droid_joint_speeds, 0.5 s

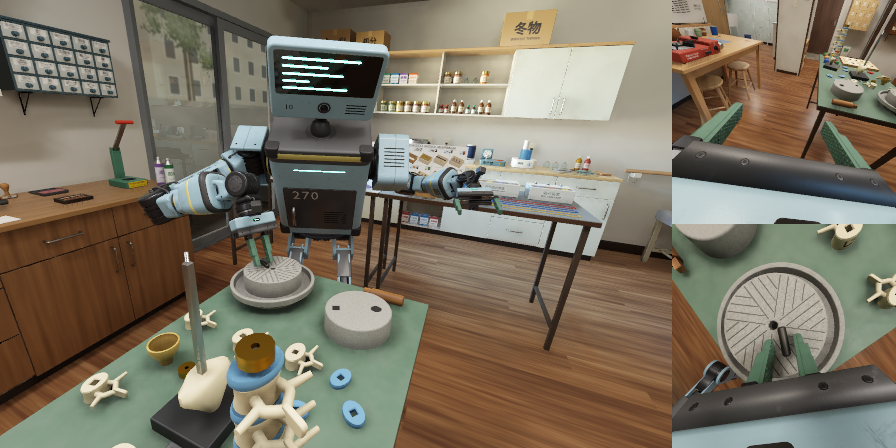R joints 91 46 -59 132 -118 87 34, 458 -129 85, 33 30 -90, 67 -74 0, 27. L joints -33 18 82 131 -51 50 -64, 239 528 184, 95 -17 -26, -21 -97 -11, 110. Torso joints 304. Base. Camera 1183 54 449, -94 1 -33, -1 100 4

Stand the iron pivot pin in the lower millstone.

[0.00, 0.00, 0.00, 0.00, 0.00, 0.00, 0.00, 1.00, 0.00, 0.00, 0.00, 0.00, 0.00, 0.00, 0.00, 0.00, 0.000, 0.000, 0.000, 0.000]
